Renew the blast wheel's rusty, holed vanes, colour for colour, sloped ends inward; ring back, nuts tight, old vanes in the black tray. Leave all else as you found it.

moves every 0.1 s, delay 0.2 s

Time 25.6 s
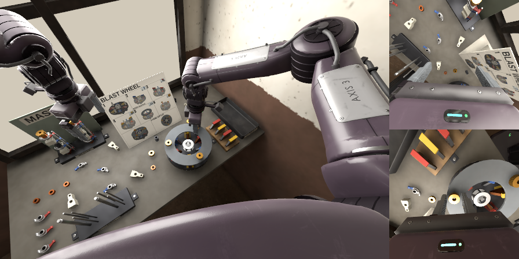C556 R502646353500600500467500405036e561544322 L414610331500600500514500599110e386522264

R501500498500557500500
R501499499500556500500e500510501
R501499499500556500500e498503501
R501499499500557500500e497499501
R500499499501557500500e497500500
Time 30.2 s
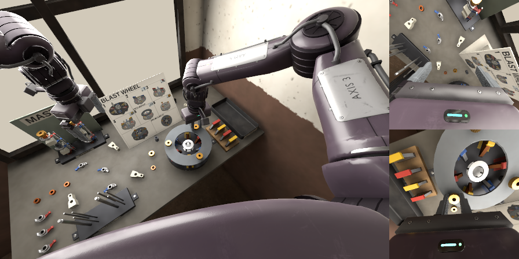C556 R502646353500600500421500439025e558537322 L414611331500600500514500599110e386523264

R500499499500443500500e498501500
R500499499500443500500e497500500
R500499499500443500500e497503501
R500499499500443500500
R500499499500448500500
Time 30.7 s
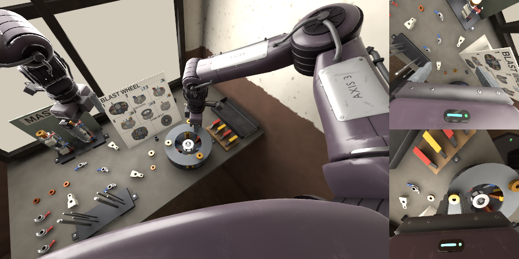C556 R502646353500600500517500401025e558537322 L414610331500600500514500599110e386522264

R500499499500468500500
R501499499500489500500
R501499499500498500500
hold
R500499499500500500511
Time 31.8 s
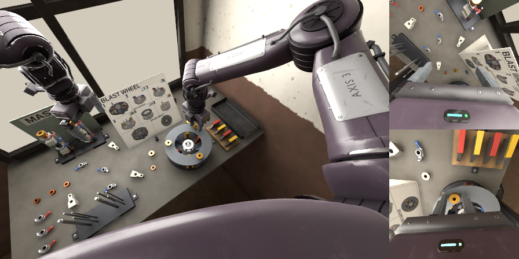C556 R502646353500600500571500429036e556534321 L414610331500600500514500599110e386523264

R502500499500524500500
R501499499500545500500
R502499498500555500500
R502500499500557500500
R501500499500557500500
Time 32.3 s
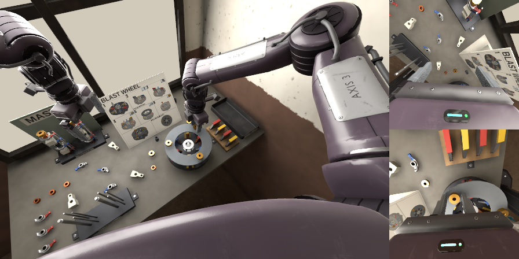C556 R502646353500600500532500405036e559539322 L414610331500600500514500599110e386523264

R501499499501556500500
R501499499501556500500
R501500499500557500500
R501500499500557500500
R501499499500556500500e500509501
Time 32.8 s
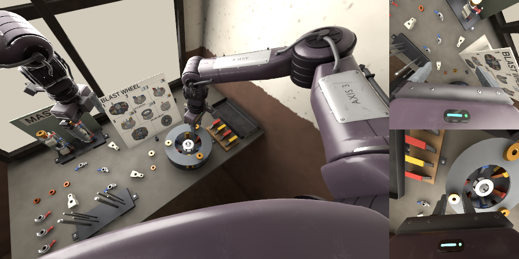C556 R502646353500600500431500428036e563547323 L414610331500600500514500599110e386523264

R501499499500556500500e498503500
R501499499500557500500e497499501
R500499499500557500500e497501501
R500499499500557500500e497500501
R501500498500556500500e498502501
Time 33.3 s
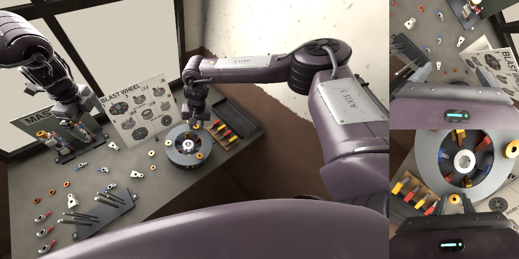C556 R502646353500600500401500517036e564549322 L414610331500600500514500599110e386523264

R501499499500556500500e497500500 Le502499504
R502500499500557499500e496501500 Le502501504
R501499499500557499500e496500500 Le502500503
R501500499500557500500e498504501
R501499499501556500500e499503500
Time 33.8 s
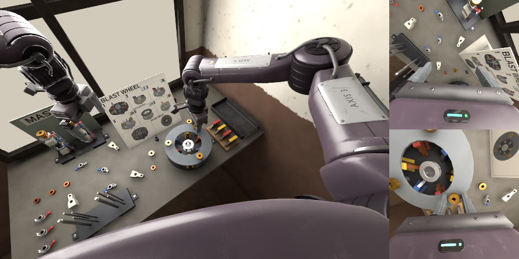C556 R502646353500600500479500598036e563549322 L414610331500600500514500599110e386522264

R501499499501556500500e498501501
R500499499500557500500e496500500
R500499498500557500500e496498500 Le501501503
R501499499500553500500e497500501
R501500499500533500500
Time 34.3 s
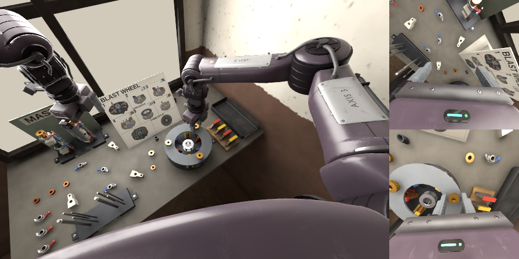C556 R502645353500600500569500572036e564549322 L414610331500600500514500599110e386522264

R502500499
R501499499
hold
R500499499500500501464
hold
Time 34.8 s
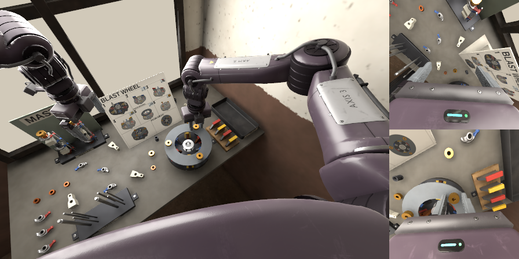C556 R502646353501600500596500529036e564550322 L414610331500600500514500599110e386523264

hold
hold
hold
hold
R501499499500496500500
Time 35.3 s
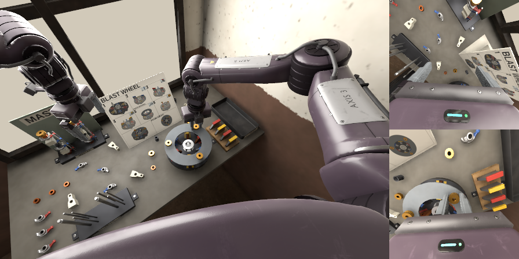C556 R502646353500600500596500529025e564550322 L414610331500600500514500599110e386523264

R501499499500476500500
R501499499500454500500e494488501
R501499499500445500500
R501499499500444500500
R501499499500444500500e492488500
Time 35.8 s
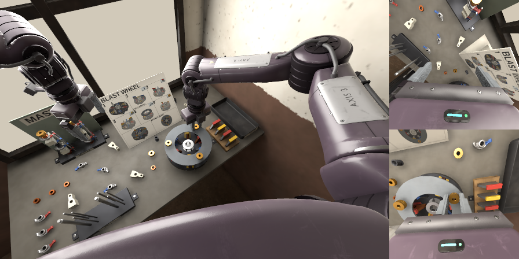C556 R502646353500600500572500570025e562546323 L414610331500600500514500599110e386523264

R501499499500443500500
R501499499500443500500e489486499
R501499499500443500500
R501499499500443500500e493492499
R501499499500444500500e497499500
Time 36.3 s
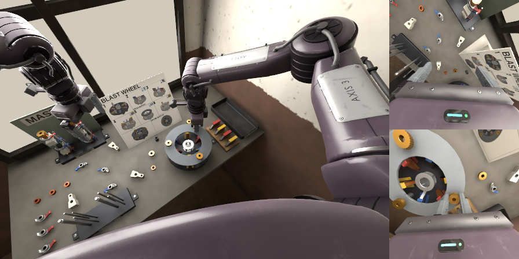C556 R502646353500600500483500599025e560540322 L414611331500600500514500599110e386523264

R501499499500444500500e498500500
R501499499500443500500e498500500
R501499499500443500500e497504501
R501499499500443500500
R501499499500443500500e496499500
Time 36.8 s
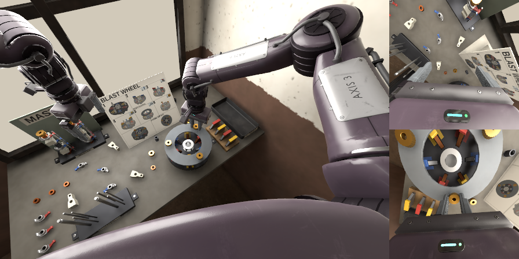C556 R502646353500600500402500521025e559537322 L414610331500600500514500599110e386522264

R501499499500444500500e497505501
R501499499500444500500e497501500
R501499499500443500500e497500500
R501499499500443500500e497504501
R501499499500444500500e496503501
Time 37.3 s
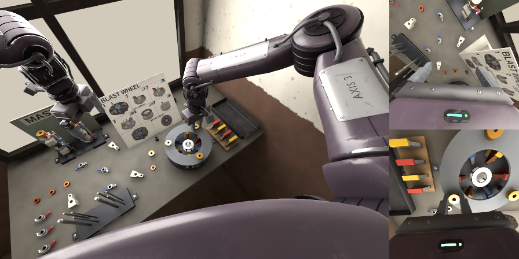C556 R502646353500600500428500431025e558536322 L414610331500600500514500599110e386523264

R500499499500443500500e496500500
R500499499500443500500e495504501
R500499499500443500500
R501499499500447500500
R501499499500467500500
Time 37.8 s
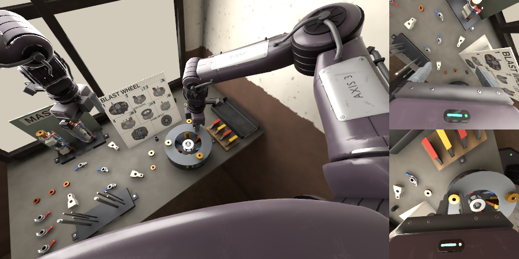C556 R502646353500600500527500404025e559537322 L414610331500600500514500599110e386523264

R501499499500489500500
hold
hold
R501499499500500500511
hold
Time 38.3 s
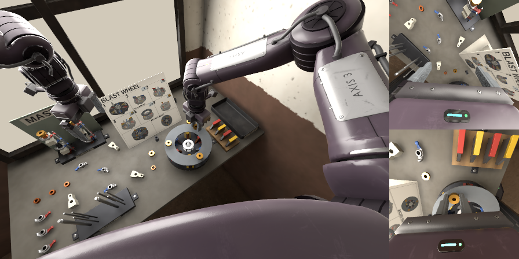C556 R502646353500600500571500430025e557534321 L414611331500600500514500599110e386523264

hold
hold
hold
hold
R501500499500513500500
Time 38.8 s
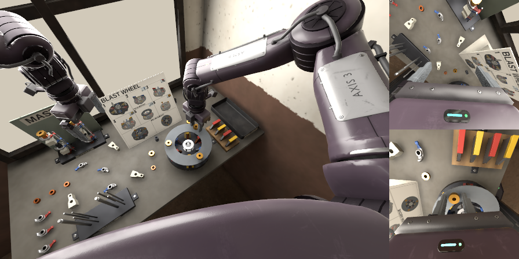C556 R502646353500600500571500430036e557534321 L414610331500600500514500599110e386523264

R501500499500536500500
R501500499500552500500
R501499499500556500500
R501499498500556500500 L501499499
R501500499500557500500
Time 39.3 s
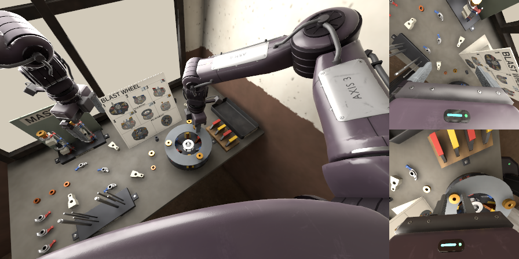C556 R502646353500600500511500401036e560540322 L414610331500600500514500599110e386523264

R501500499500557500500
R501499499500556500500
R501499499500556500500
R501500499500557500500
R501500499500557499500e497504500 Le502501503
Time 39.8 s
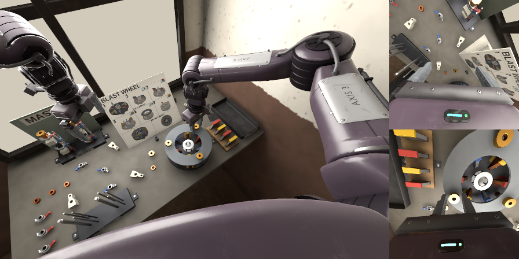C556 R502646353500600500424499436036e563547322 L414610331500600500514500599110e386523264

R501499499500556499500e495500501
R500498499501556500500e498500501
R501500498500557500500e498501501
R501500499500557500500e496499501
R501500499500557500500e497501501
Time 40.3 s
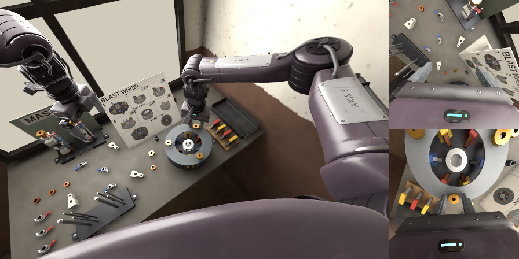C556 R502645353500600500407500537036e564549322 L414610331500600500514500599110e386523264

R501499499500557500500e498501501
R502499499500556500500e497500500 Le502501503
R501499499500556500500e498502500
R501499499500557500500e496500500 Le502500503
R501500499500557500500
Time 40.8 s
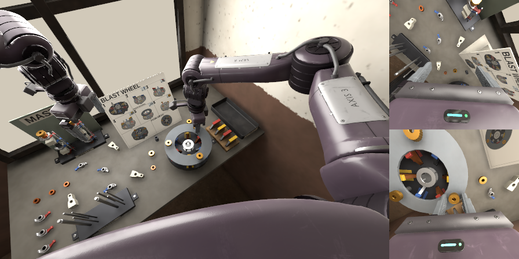C556 R502646353500600500500500600036e564549322 L414610331500600500514500599110e386523264

R501499499500557500500e498501501
R502500499500557500500e497499501
R500498499500556500500e496498501
R501500498500543500500
R501499499500521500500
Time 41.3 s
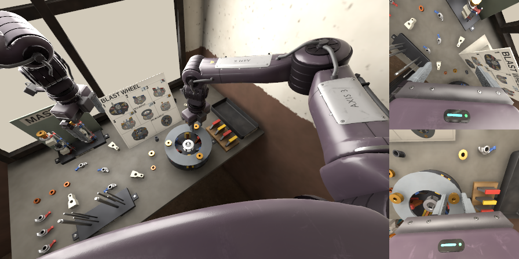C556 R502646353500600500589500547036e564550322 L414611331500600500514500599110e386523264

hold
hold
hold
R500499499500500500464
hold
hold
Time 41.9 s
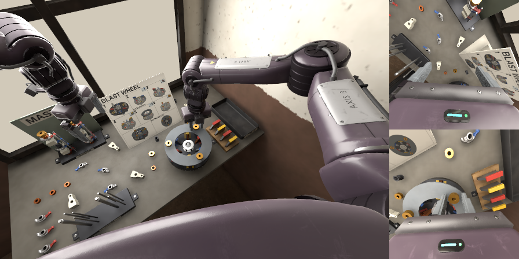C556 R502646353500600500596500529036e564551322 L414611331500600500514500599110e386523264

hold
hold
hold
hold
hold
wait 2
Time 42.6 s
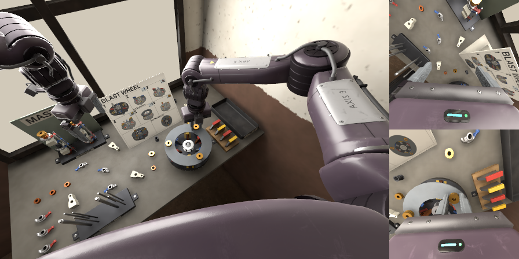C556 R502646353500600500596500529025e564551322 L414611331500600500514500599110e386523264

R501500499501487500500
R501500499500464500500e495492501
R501500499500448500500
R501500499500444500500e493485500
R501500499500444500500
R501500499500443500500
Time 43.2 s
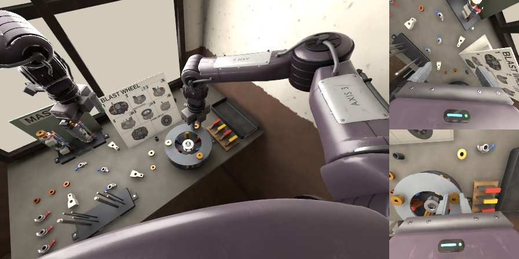C556 R502645353500600500572500569025e563546323 L414610331500600500514500599110e386522264

R501500499500443500500
R501500499500444500500e490486499
R501500499500444500500
R501500499500443500500e493496500
R501500499500443500500e497504501
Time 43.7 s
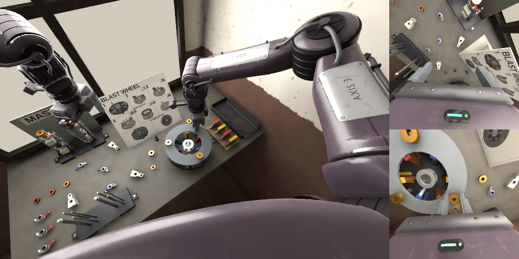C556 R502645353500600500473500596025e559538322 L414610331500600500514500599110e386522264

R501500499500444500500e498505501
R501500499500443500500e498501500
R501499499500443500500e497501500
R501499499500443500500e498500500
R501499499500444500500e497499500
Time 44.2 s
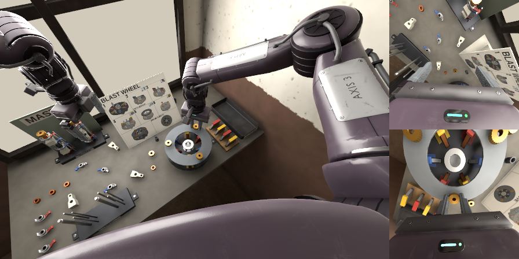C556 R502645353500600500400500510025e559537322 L414610331500600500514500599110e386523264

R501499499500444500500e495503501
R501499499500443500500e497504501
R501499499500443500500e496503501
R501499499500443500500e497500500
R500499499500443500500e498501500
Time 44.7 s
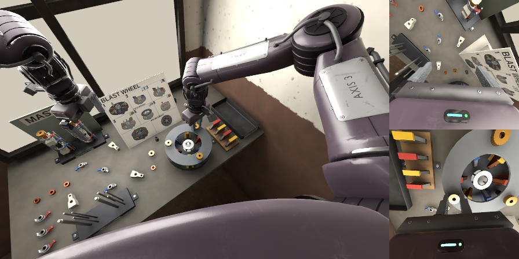C556 R502645353500600500445500417025e559537322 L414610331500600500514500599110e386522264

R500499499500443500500e495504501
R500499499500444500500e497500500
R500499499500444500500
R501499499500456500500
R501499499500479500500
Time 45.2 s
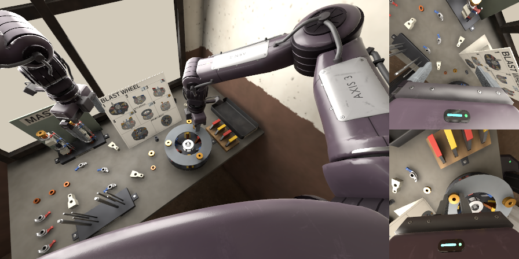C556 R502645353500600500547500412025e557535321 L414610331500600500514500599110e386522264

hold
R501500499500499500500
hold
hold
R501500499500501500511
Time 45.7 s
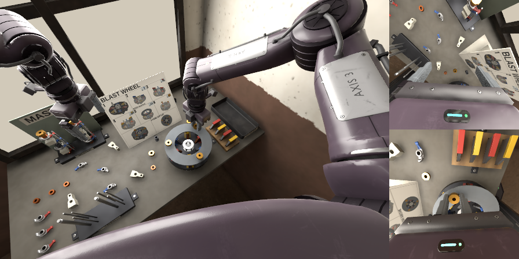C556 R502645353500600500571500430025e557533321 L414610331500600500514500599110e386522264

hold
R501500499500500500500
hold
hold
hold
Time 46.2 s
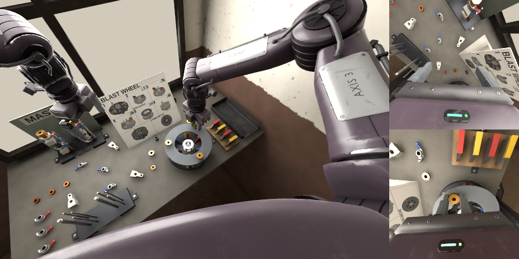C556 R502645353500600500571500429025e557533321 L414610331500600500514500599110e386522264

R500499499500513500500
R500499499500536500500
R502499499500551500500
R502499499500556500500
R501499499500557500500
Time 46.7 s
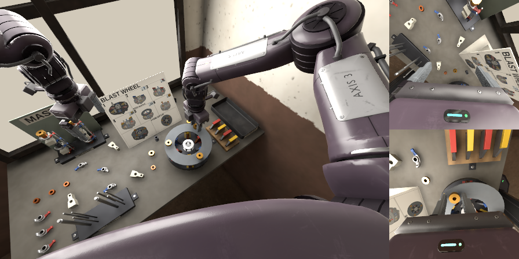C556 R501645353500600500551500414036e558536322 L414610331500600500514500599110e386522264

R501500499500557500500
R501500499501556500500
R501499499501556500500
R501499499500557500500
R501500499500557500500e500512501
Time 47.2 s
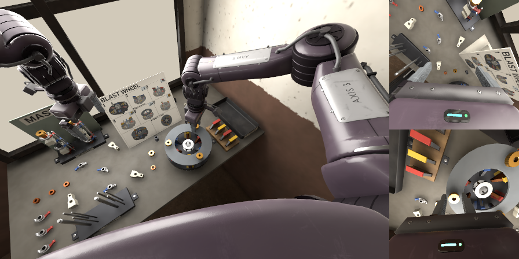C556 R502645353500600500439500421036e563546322 L414610331500600500514500599110e386522264

R501500499500557500500e498503501
R501499499500556500500
R501499498500556500500e498501501
R501500499500557500500e497499501
R500499499501556500500e497500501
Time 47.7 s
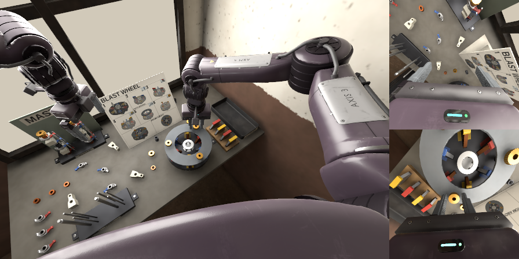C556 R502645353500600500400500506036e564550322 L414610331500600500514500599110e386522264

R501500499500556500500e497499501
R501499499500557500500e497500501
R501499499500557500500e497501500 Le502501503
R501499499500557500500e498502501
R501499499500557500500e497500501
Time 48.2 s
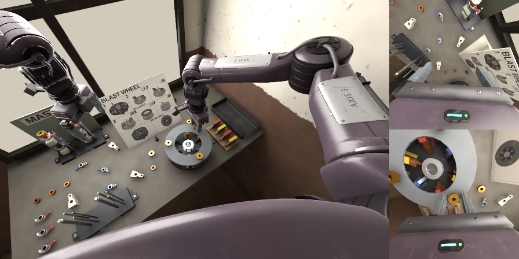C556 R502645353500600500469500595036e564549322 L414610331500600500514500599110e386523264

R501500499500557500500e497501501
R501500499500556500500e497500501
R501500498500556500500e498503500
R501498499500557500500e498501500
R502499499500544500500
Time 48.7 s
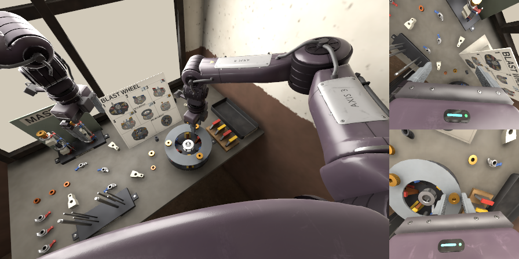C556 R502646353500600500569500572036e564549322 L414611331500600500514500599110e386522264

R501499499500520500500
R501500499500505500500
hold
R500499499
R500499499500500500464
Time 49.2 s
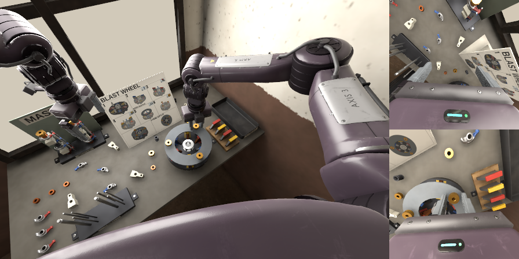C556 R502645353500600500596500529036e564549322 L414610331500600500514500599110e386522264

hold
hold
hold
hold
hold
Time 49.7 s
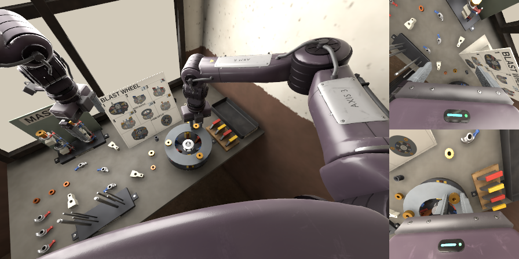C556 R502645353500600500596500529026e564549322 L414610331500600500514500599110e386522264

R501499499500487500500
R501499499500464500500e496491501
R501499498500448501500
R501499498500444500500e493485500
R501499499500443500500
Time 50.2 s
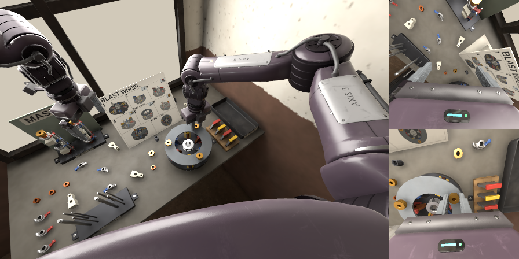C556 R502645353500600500572500569025e563546322 L414610331500600500514500599110e386522264

R501499499500443500500
R501499499500443500500e491486499
R501499499500444500500
R501499499500444500500
R501499499500443500500e492495500
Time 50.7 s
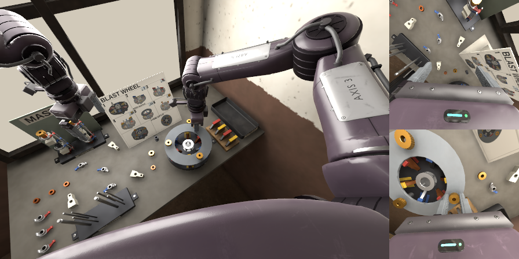C556 R502645353500600500473500596025e560538322 L414610331500600500514500599110e386522264

R501499499500443500500e497499500
R501499499500443500500e498500500
R501498499500443500500e498500500
R501498499500444500500e498503501
R501498499500444500500e498504501
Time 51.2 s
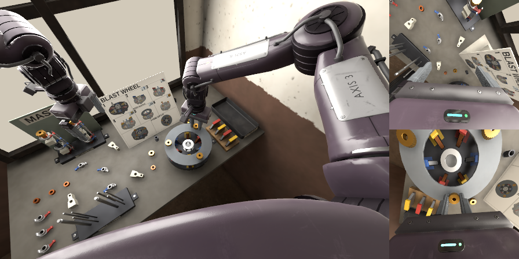C556 R502645353500600500405500531025e559536322 L414610331500600500514500599110e386522264

R501498499500443500500e497500500
R501498499500443500500e497500500
R500498499500443500500e497503501
R500498499500443500500e498500500
R500498499500443500500e497500500
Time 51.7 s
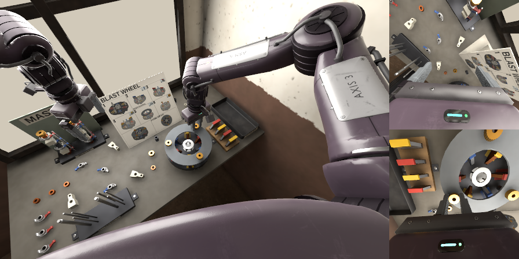C556 R502645353500600500428500431025e559536322 L414610331500600500514500599110e386522264

R500498499500443500500e498501500
R500498499500444500500e497499500
R501498499500444500500e498499500
R501499499500443500500
R501500499500456500500
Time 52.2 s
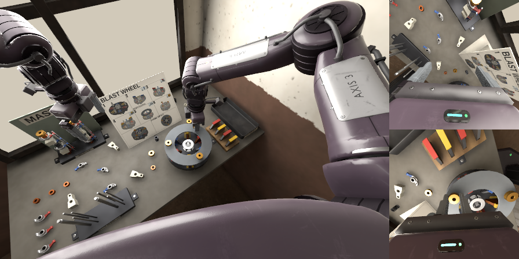C556 R502645353500600500537500407025e558536322 L414610331500600500514500599110e386522264

R501499499500479500500
hold
hold
hold
R500486497500502500500
R497474492500506500500
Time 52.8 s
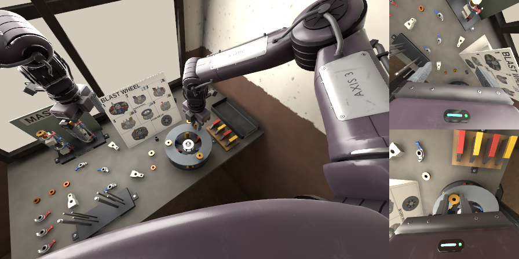C556 R502645353500600500571500430025e557533321 L414610331500600500514500599110e386522264

R489478476500518500500
R481490459500532500500
R475497450500540500500
R473499447500543500500
R472500446500545500500
